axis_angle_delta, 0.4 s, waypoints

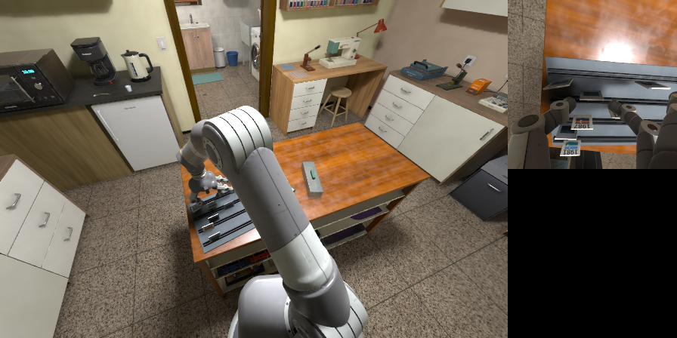R 539 324 89, 3 -6 -100, 44 -90 6, 57, tips 0 -41 176, 30 125 156, 0 39 178, -30 125 156. Camera 20 151 832, 68 -5 -73, -7 -100 0

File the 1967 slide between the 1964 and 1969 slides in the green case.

position: 0.0 -0.1 -3.0; rotation: 0.81 0.37 0.46 0.1; gripper: 5.8; thumb: 0.0 0.0 0.0; index: 0.0 0.0 0.0; middle: 0.0 0.0 0.0; ring: 0.0 0.0 0.0
